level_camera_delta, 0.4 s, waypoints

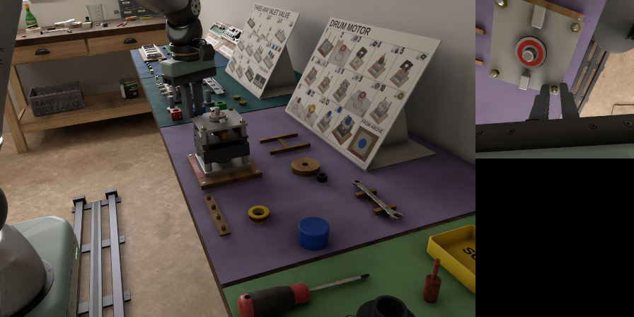R -120 306 838, 0 100 0, -77 0 -64, 15. Camera 442, -3 46 89, 100 7 0

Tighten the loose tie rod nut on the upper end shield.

R500501500500398500500
